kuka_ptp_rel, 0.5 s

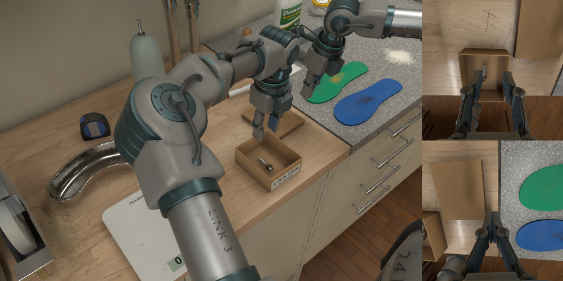R joints 104 44 -101 87 -82 76 -148, 589 -239 80, 15 12 -98, 18 -98 -9, 0. L joints 115 2 -112 77 113 -74 77, 518 -65 94, 6 -2 -100, 15 -99 3, 34. Torso joints 341. Base. Camera 43 301 679, 62 -30 -72, -47 -88 -4

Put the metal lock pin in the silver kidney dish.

R: GRIP(0.1)
L: PTP_REL {A1 0.95, A2 1.85, A3 0.82, A4 5.11, A5 1.63, A6 -1.46, A7 2.85}
